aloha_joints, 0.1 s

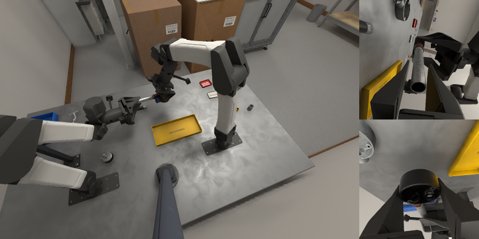R joints 26 15 94 63 60 -73, 365 -99 97, -10 51 -86, -98 -19 1, 64. L joints 27 0 155 -48 40 -102, 358 30 119, 20 -96 -19, 6 -18 98, 35. Camera -96 -22 630, 48 -17 -86, -33 -94 0
[0.477, -0.001, 2.701, -0.836, 0.700, -1.777, 0.47, 0.449, 0.260, 1.638, 1.097, 1.046, -1.271, 0.86]

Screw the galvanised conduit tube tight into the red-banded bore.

[0.477, -0.049, 2.659, -0.739, 0.701, -1.415, 0.46, 0.449, 0.260, 1.638, 1.097, 1.048, -1.271, 0.72]
